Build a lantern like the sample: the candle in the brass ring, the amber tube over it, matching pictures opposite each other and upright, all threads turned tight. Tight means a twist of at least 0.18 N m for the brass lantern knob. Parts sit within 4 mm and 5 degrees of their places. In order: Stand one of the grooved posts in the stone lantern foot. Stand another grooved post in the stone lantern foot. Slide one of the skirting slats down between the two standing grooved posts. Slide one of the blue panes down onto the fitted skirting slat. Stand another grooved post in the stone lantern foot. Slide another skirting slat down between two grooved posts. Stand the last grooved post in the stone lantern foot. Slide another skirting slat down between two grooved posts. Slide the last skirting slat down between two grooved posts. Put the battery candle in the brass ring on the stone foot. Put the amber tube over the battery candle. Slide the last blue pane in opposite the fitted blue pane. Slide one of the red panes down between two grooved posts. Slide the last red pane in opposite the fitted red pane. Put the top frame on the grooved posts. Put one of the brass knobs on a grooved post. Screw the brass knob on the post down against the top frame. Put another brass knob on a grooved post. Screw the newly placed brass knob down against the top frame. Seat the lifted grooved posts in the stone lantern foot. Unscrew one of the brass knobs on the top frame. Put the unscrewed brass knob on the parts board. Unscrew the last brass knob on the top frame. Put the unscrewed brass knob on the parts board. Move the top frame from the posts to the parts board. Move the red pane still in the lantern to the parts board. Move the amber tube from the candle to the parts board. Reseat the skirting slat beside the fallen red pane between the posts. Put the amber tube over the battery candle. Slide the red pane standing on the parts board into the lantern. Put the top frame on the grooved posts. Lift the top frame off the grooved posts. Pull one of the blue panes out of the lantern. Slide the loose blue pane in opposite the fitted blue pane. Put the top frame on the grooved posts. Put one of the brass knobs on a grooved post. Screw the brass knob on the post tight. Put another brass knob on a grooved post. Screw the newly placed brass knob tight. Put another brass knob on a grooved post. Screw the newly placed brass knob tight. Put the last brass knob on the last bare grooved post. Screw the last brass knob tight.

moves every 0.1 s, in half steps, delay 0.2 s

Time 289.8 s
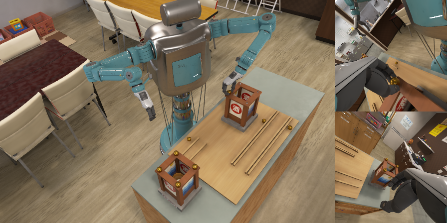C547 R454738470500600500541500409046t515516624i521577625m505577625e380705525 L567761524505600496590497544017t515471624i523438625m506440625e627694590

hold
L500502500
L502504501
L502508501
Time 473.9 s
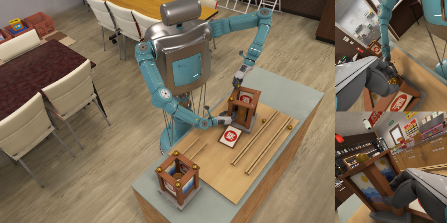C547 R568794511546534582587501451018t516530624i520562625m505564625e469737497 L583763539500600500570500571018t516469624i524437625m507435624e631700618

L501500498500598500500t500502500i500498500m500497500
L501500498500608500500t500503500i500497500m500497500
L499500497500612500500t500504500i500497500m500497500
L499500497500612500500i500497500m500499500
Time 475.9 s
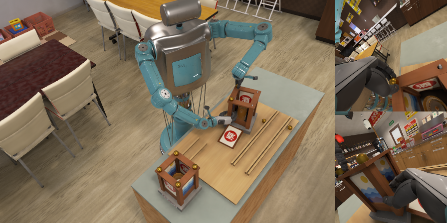C547 R568794511546534582587501451019t515530624i520562625m503564626e469737497 L583763538500600500496500400018t515469624i524437625m506435625e617696568

L500500500500390500500m500506498
L501500503500390500500t501492498e537506586
L501500503499390502500t501492498i500503499m500505498
L502500501500388500500
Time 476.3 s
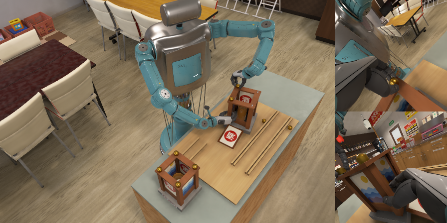C547 R568794511546534582587501451019t515530624i520562625m503564626e469737497 L583763539501600500570500429018t515469624i523437625m506436625e625698580

L500500500500388500500t501491497i500504499m500506498e523504601
L500500500500390500500t502490497
L499500502500396500500
L499500502500402500500i499504499
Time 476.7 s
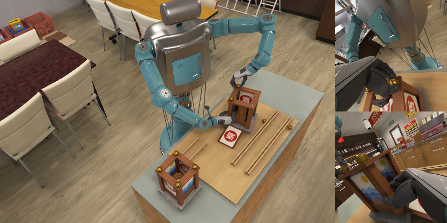C547 R568794511546534582587501451019t515530624i520562625m503564626e469737497 L583763539501600501600499503018t515469624i524437625m507436625e631699601

L499500502499420502500t501494499i499503500m500504499
L498500499499458502500t500499500i500501500m500501500
L500500500500504500500t500501500i500499500m500499500
L503500499500552500500t500501500i500498500m500498500
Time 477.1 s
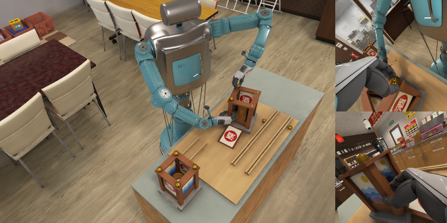C547 R568794511546534582587501451019t515530624i520562625m503564626e469737497 L583763539500600500575500567018t515469624i524437625m507436625e631701617

L503500499500584500500t500502500i500497500m500498500
L501500498500602500500t500502500i500498500m500497500
L498500499500610500500t500505500i500495500m500496500
L498500499500612500500i500495500e484494397
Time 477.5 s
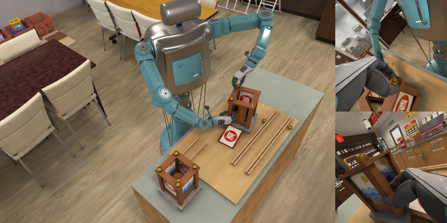C547 R568794511546534582587501451019t515530624i520562625m503564626e469737497 L584763539500600500590500543023t515471624i524434625m507434626e631701612

L499500497500612500500t500504500i500496500
L499500497500612500500i500499500e470494400
L498502499500612500500
L500500500499612497500e460482416
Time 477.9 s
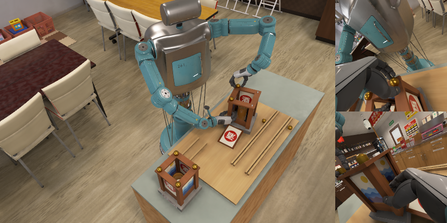C547 R568794511546534582587501451019t515530624i520562625m503564626e469737497 L583763539500600500593500464032t515476624i524429625m507430626e629700591

L500500500499610497500t500499500i500502500m499502500
L500500500501610498500t500495499m499503499e463486440
L497502501500610500500t500498500i500502500m500503500e466488450
Rt502520493 L498500499500610500500t500496500i500505500m500505500e473478466
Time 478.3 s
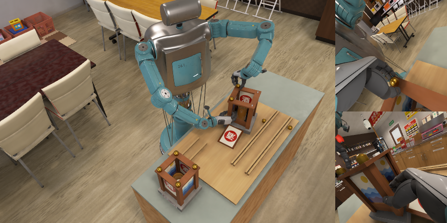C547 R568794511546534582587501451019t515530624i520562625m503564626e469737497 L583763539500600500537500407032t515477624i524430625m507430626e621698574

L499500502500604500500e476468473
L500498500500564500500t500497500i500504500
L500500500500512500500t500501500i500501500
L500500500500454500500t500494499i499503499m500503499e507502505
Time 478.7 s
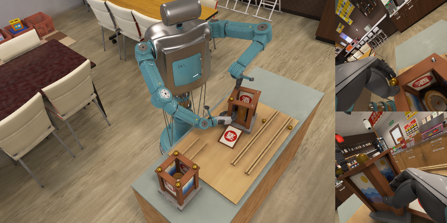C547 R568794511546534582587501451018t515530624i520562625m503564626e469737497 L583763539500600500459500409023t515473624i524434625m506435625e615694565

L500500500500410500500t501489497i499505498m500506497
L502500501500392500500t500494499i499503499m500503499e526510532
L502500501500388500500t501494498i499503499m500504498
L502500501500388500500t502492498i499504499
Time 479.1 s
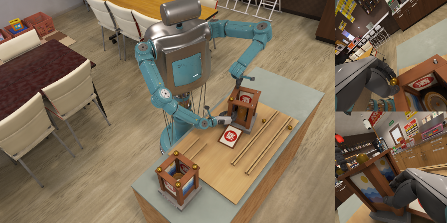C547 R568794511546534582587501451018t515530624i520562625m503564626e469737497 L583763539500600500482500402019t515471624i524436625m506437625e615694566

L502500501500390500500t502490497i499505499m500505498
L502500501500390500500t502489497i499506499m500505498e539510576
L502500501500390500500t503487496i499507498m499506498
L501500503500388500500t503486496m499507498e535500597
